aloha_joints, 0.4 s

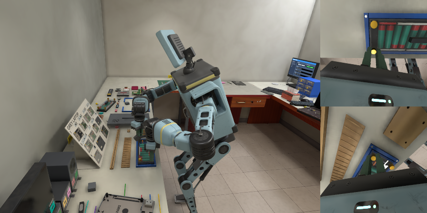R joints 91 -3 -78 86 64 -100 130, 423 95 845, 0 1 -100, -72 -70 0, 14. L joints 86 74 -76 132 74 -85 -135, 356 322 846, 0 0 -100, -21 -98 0, 14. Torso joints 412. Base. Camera 418 1198 1530, -10 -92 -39, -99 10 4
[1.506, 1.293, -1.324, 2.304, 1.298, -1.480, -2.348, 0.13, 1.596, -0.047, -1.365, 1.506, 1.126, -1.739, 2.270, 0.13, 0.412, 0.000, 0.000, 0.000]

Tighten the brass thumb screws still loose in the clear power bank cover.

[1.506, 1.293, -1.325, 2.305, 1.297, -1.480, -2.453, 0.08, 1.584, -0.052, -1.350, 1.499, 1.112, -1.755, 2.373, 0.08, 0.412, 0.000, 0.000, 0.000]
